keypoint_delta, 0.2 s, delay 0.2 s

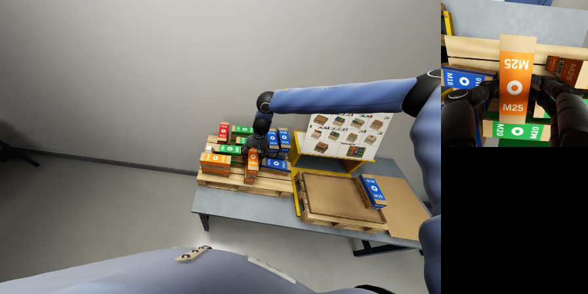R 185 723 530, 0 100 0, -99 0 13, 52, tips 0 -37 176, 15 37 178, -15 37 178. Base. Camera 994, 0 77 64, 100 0 0

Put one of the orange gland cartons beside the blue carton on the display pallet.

R553431488485500501514500497t500518495i500485497m500486497 B500500500
